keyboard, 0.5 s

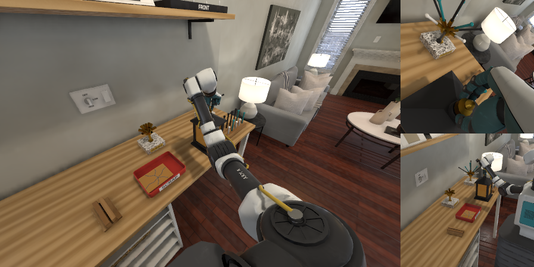R 50 365 666, -1 100 0, 37 0 93, 22, tips 15 29 124, 25 65 125, 6 65 125, -10 42 57, -22 42 51. Base. Head -37 38. Camera 625, 0 62 78, 100 0 0

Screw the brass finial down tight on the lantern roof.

> e42 x14 ring -1 1 -1
